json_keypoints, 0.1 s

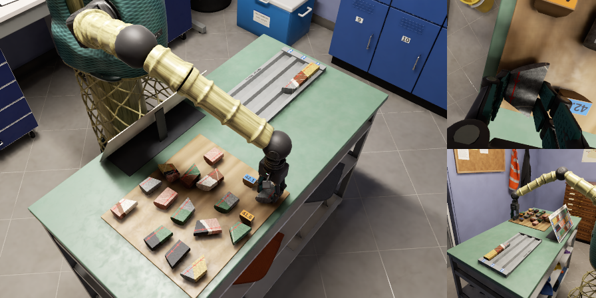R 924 -334 45, 0 1 -100, -100 10 0, 47. Base. Camera 1223 -1081 1210, -35 54 -77, 84 54 0
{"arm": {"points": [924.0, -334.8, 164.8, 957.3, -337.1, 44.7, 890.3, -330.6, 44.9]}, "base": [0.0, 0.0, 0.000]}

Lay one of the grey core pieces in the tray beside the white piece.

{"arm": {"points": [924.4, -334.2, 188.8, 953.9, -336.2, 68.7, 894.8, -330.4, 68.8]}, "base": [0.1, 0.0, 0.000]}
